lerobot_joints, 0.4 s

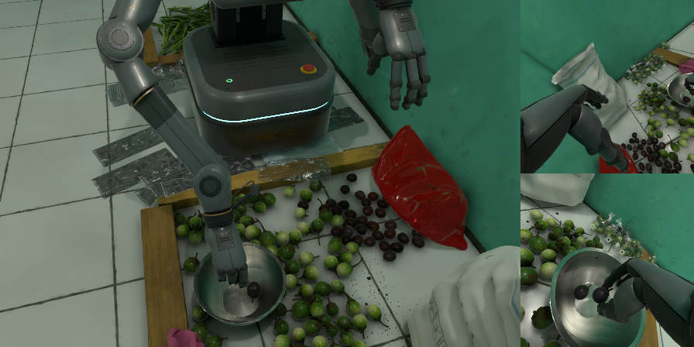R joints 44 43 -81 68 23 -31 76, 651 -228 81, -1 1 -100, 100 -1 -1, 11, tips 17 29 123, 25 66 125, 6 45 63, -14 43 56. L joints 33 14 -23 121 8 -112 36, 548 103 449, 0 0 -100, -100 0 0, 96, tips 17 13 122, 29 -106 123, 6 -107 125, -18 -107 121. Torso joints 62. Camera 1137 -322 883, -68 21 -70, 28 96 1
{"right_j1.pos": 44.0, "right_j2.pos": 43.1, "right_j3.pos": -81.3, "right_j4.pos": 67.7, "right_j5.pos": 22.6, "right_j6.pos": -31.1, "right_j7.pos": 76.2, "right_grip.pos": 11, "right_thumb_x.pos": 17.1, "right_thumb_y.pos": 28.8, "right_thumb_z.pos": 123.2, "right_index_x.pos": 25.3, "right_index_y.pos": 66.4, "right_index_z.pos": 124.9, "right_middle_x.pos": 5.6, "right_middle_y.pos": 45.4, "right_middle_z.pos": 63.1, "right_ring_x.pos": -13.6, "right_ring_y.pos": 43.0, "right_ring_z.pos": 56.0, "left_j1.pos": 32.8, "left_j2.pos": 13.7, "left_j3.pos": -23.1, "left_j4.pos": 120.6, "left_j5.pos": 7.8, "left_j6.pos": -111.5, "left_j7.pos": 36.3, "left_grip.pos": 100, "left_thumb_x.pos": 16.9, "left_thumb_y.pos": 12.6, "left_thumb_z.pos": 122.0, "left_index_x.pos": 29.1, "left_index_y.pos": -106.0, "left_index_z.pos": 123.5, "left_middle_x.pos": 5.6, "left_middle_y.pos": -106.9, "left_middle_z.pos": 124.6, "left_ring_x.pos": -18.0, "left_ring_y.pos": -107.0, "left_ring_z.pos": 121.0, "t1.pos": 62.3}

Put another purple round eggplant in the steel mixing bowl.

{"right_j1.pos": 42.5, "right_j2.pos": 33.8, "right_j3.pos": -82.7, "right_j4.pos": 52.0, "right_j5.pos": 19.4, "right_j6.pos": -23.7, "right_j7.pos": 77.9, "right_grip.pos": 0, "right_thumb_x.pos": 19.1, "right_thumb_y.pos": 38.0, "right_thumb_z.pos": 121.1, "right_index_x.pos": 24.3, "right_index_y.pos": 57.1, "right_index_z.pos": 122.3, "right_middle_x.pos": 5.6, "right_middle_y.pos": 45.4, "right_middle_z.pos": 63.1, "right_ring_x.pos": -13.5, "right_ring_y.pos": 43.1, "right_ring_z.pos": 55.9, "left_j1.pos": 32.7, "left_j2.pos": 13.7, "left_j3.pos": -23.2, "left_j4.pos": 120.6, "left_j5.pos": 7.7, "left_j6.pos": -111.4, "left_j7.pos": 36.3, "left_grip.pos": 100, "left_thumb_x.pos": 16.9, "left_thumb_y.pos": 12.6, "left_thumb_z.pos": 122.0, "left_index_x.pos": 29.1, "left_index_y.pos": -106.0, "left_index_z.pos": 123.5, "left_middle_x.pos": 5.6, "left_middle_y.pos": -106.9, "left_middle_z.pos": 124.6, "left_ring_x.pos": -18.0, "left_ring_y.pos": -107.0, "left_ring_z.pos": 121.0, "t1.pos": 62.9}
